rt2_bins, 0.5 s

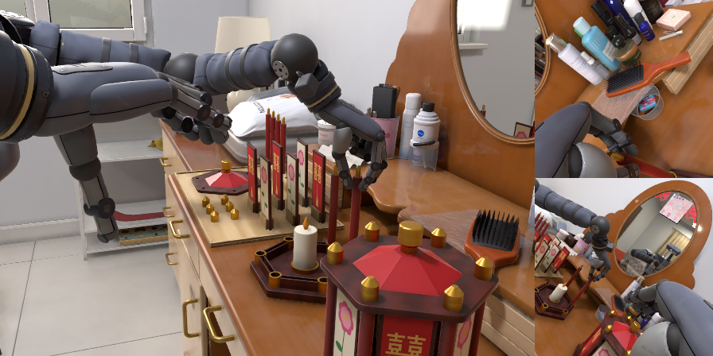R 401 -330 322, 34 37 -86, 58 64 50, 96, tips 15 -12 123, 21 106 124, 4 106 125, -13 107 122, -28 104 102. L 671 35 185, 2 1 -100, -99 14 -1, 7, tips 15 -35 124, 24 -55 125, 6 -57 125, -10 -43 56, -22 -42 51. Base. Camera 464 -749 462, 7 94 -32, 100 -7 1

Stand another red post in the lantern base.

0 128 128 128 128 128 128 0 128 128 128 128 128 128 128 128 128 128 128 128 128 128 128 128 128 123 128 128 128 255 128 128 128 128 128 128 128 128 128 128 128 128 128 128 128 128 128 128
